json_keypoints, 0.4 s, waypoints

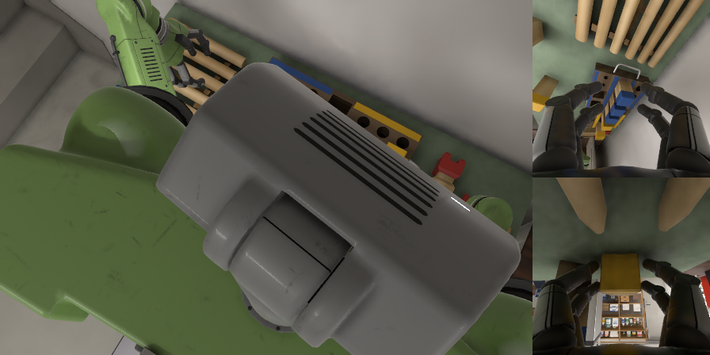R 238 -266 27, -71 3 -71, -4 -100 0, 60, tips 18 -38 146, 18 38 146, -18 38 146, -18 -38 146. L 414 424 229, 24 -28 -93, 93 33 14, 52, tips 19 34 146, 18 -34 146, -18 -34 146, -18 34 146. Base. Camera -6 -10 1199, 26 17 -95, 49 -87 -2
{"right": {"points": [323.3, -268.8, 112.2, 239.8, -225.8, 27.5, 237.0, -305.7, 27.3], "thumb": [18.4, -38.0, 146.1], "index": [18.4, 37.9, 146.3], "middle": [-18.4, 37.8, 146.2], "ring": [-18.4, -38.4, 146.0]}, "left": {"points": [384.6, 457.7, 340.2, 447.5, 436.1, 234.0, 380.3, 412.0, 223.6], "thumb": [18.7, 34.0, 146.3], "index": [18.4, -34.1, 146.5], "middle": [-18.4, -33.9, 146.5], "ring": [-18.4, 34.0, 146.3]}, "base": [0.0, 0.0, 0.000]}

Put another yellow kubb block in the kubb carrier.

{"right": {"points": [323.2, -268.9, 112.3, 239.3, -241.9, 27.5, 237.6, -289.6, 27.4], "thumb": [18.4, -13.0, 140.9], "index": [18.4, 3.9, 137.5], "middle": [-18.4, 4.3, 137.4], "ring": [-18.4, -5.2, 138.2]}, "left": {"points": [384.6, 457.6, 340.3, 447.4, 435.9, 234.0, 380.4, 411.9, 223.7], "thumb": [18.7, 33.8, 146.3], "index": [18.4, -34.9, 146.5], "middle": [-18.4, -34.8, 146.5]}, "base": [0.1, 0.2, 0.001]}
